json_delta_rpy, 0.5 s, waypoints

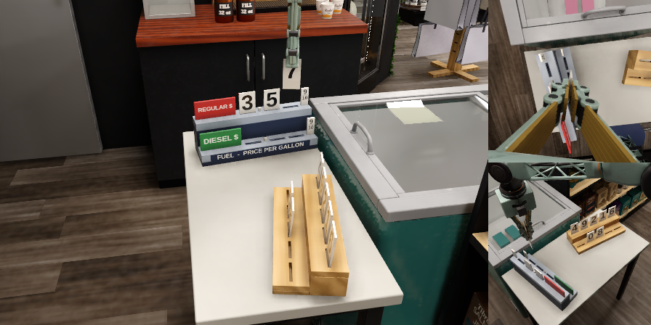R 948 492 277, -1 -1 -100, -26 -97 2, 2. Camera 646 -642 668, 12 84 -52, 99 -16 -2

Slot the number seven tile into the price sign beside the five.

{"arm": {"position": {"x": 16.3, "y": 63.6, "z": -40.3}, "rotation": {"roll": 0.7, "pitch": -0.6, "yaw": 18.6}, "grip": 0.00}}
